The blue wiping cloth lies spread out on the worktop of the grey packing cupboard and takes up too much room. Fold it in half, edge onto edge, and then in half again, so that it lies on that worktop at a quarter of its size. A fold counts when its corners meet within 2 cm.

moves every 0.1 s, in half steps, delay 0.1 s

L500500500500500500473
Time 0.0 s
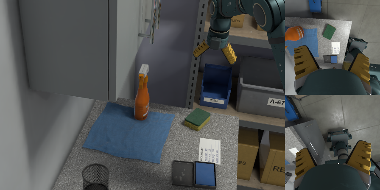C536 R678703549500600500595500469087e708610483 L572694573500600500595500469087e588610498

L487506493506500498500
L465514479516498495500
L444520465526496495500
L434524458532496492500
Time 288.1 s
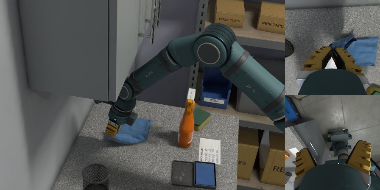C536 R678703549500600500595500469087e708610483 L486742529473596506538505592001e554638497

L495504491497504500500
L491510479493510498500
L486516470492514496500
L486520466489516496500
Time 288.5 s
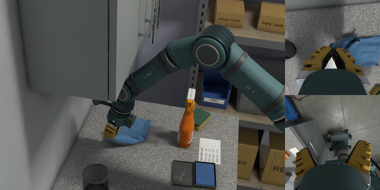C536 R678703549500600500595500469087e708610483 L485743526474597504542507590001e553639496

L484522464488516494500
L486524466488518494500
L486526466488518494500
L486528466488518497500
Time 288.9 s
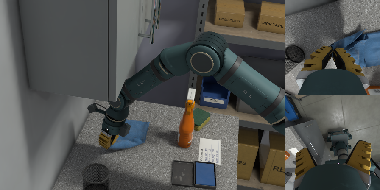C536 R678703549500600500595500469087e708610483 L482748519478598499554513583001e549643494

L488532469486518496500
L489534473486518496500
L491534479489516496500
L494532482492514496500
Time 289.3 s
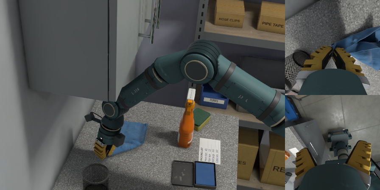C536 R678703549500600500595500469087e708610483 L479755513481598493564518574000e546648493

L496526488493510498500
L497520492493508498500
L498510497
hold
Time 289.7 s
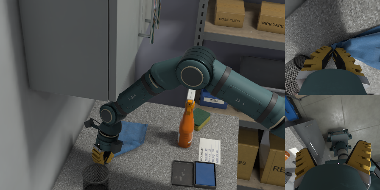C536 R678703549500600500595500469087e708610483 L478760511482598489570520569000e543653493

hold
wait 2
L500500500500500500518
hold
hold
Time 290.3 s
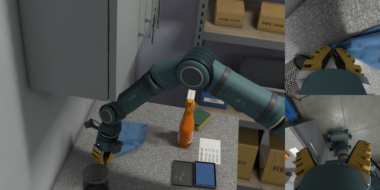C536 R678703549500600500595500469087e708610483 L478760510482598489570520569000e543654493

hold
hold
hold
hold
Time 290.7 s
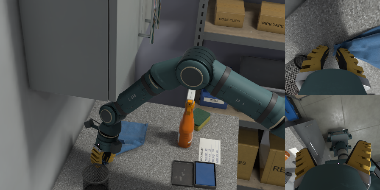C536 R678703549500600500595500469087e708610483 L478760510482598489570520569020e543653493

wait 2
L500494500
L499486498
L497478500
L496474498
